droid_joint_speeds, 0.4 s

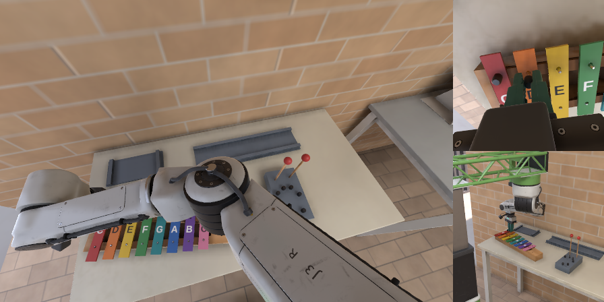R joints -33 63 -90 71 65 -82 102, 595 549 865, 0 0 -100, 6 -100 0, 12. Torso joints 518. Base. Camera 509 199 1423, 51 3 -86, 5 -100 0

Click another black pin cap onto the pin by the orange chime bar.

[-0.01, 0.00, 0.00, -0.02, 0.00, 0.00, -0.01, 0.99, 0.000, 0.000, 0.000, 0.000]
